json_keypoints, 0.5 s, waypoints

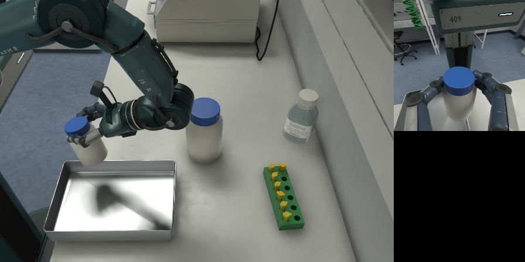R 322 -65 161, -90 15 -41, 16 99 0, 45, tips 0 -29 122, 10 28 123, -10 31 123. Camera 566 -572 689, 0 69 -72, 100 1 1
{"arm": {"points": [429.8, -82.4, 210.2, 316.7, -96.5, 160.6, 327.2, -32.7, 160.5], "thumb": [0.0, -29.3, 121.8], "index": [9.7, 28.3, 122.8], "middle": [-9.7, 31.2, 123.1]}}

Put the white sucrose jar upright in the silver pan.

{"arm": {"points": [440.9, -129.5, 179.5, 319.6, -130.5, 161.2, 329.6, -81.3, 161.0], "thumb": [0.0, -4.3, 113.8], "index": [9.7, 8.4, 117.8], "middle": [-9.7, 8.7, 117.3]}}
